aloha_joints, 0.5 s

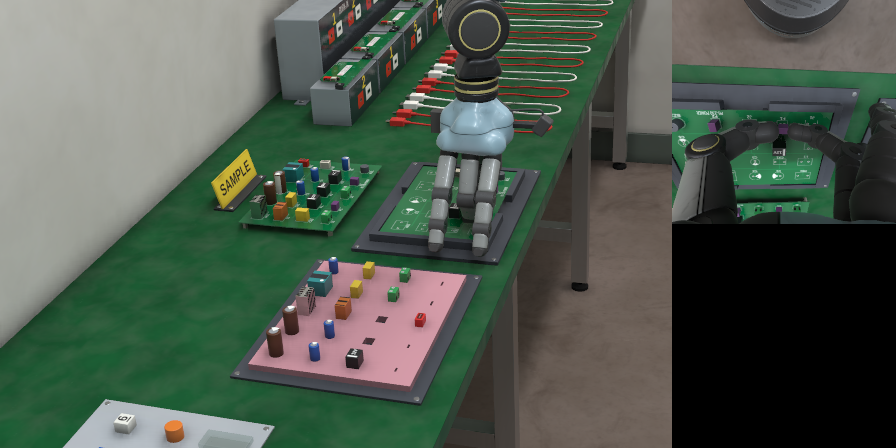R joints 16 34 22 133 -32 18 -68, 522 39 13, -1 4 -100, -19 98 4, 10, tips 0 -18 157, 30 113 166, 0 14 160, -30 114 166. Torso joints 474. Camera -110 1329 736, 50 -74 -45, -85 -52 -9
[0.278, 0.593, 0.382, 2.317, -0.563, 0.316, -1.178, 0.06, 0.000, -0.018, 0.157, 0.030, 0.113, 0.166, 0.000, 0.014, 0.160, -0.030, 0.114, 0.166, 0.474]

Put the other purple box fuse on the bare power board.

[0.294, 0.606, 0.393, 2.310, -0.558, 0.324, -1.191, 0.04, 0.000, -0.017, 0.157, 0.030, 0.113, 0.166, 0.000, 0.013, 0.159, -0.030, 0.113, 0.166, 0.474]
